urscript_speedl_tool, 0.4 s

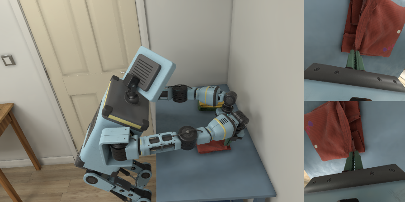R 318 1107 1085, -25 96 13, 97 25 -2, 4. L 317 1107 1229, -25 96 -12, -97 -25 1, 3. Base. Camera 1157, -6 57 82, 99 11 0

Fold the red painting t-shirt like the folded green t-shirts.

speedl(in_tool([0.000, 0.008, 0.013, 0.00, 0.00, -0.02]), a=5) # right
rq_move(255) # right
speedl(in_tool([-0.001, -0.009, 0.013, -0.01, 0.00, 0.00]), a=5) # left
rq_move(255) # left
set_base([0.000, 0.000, 0.000])
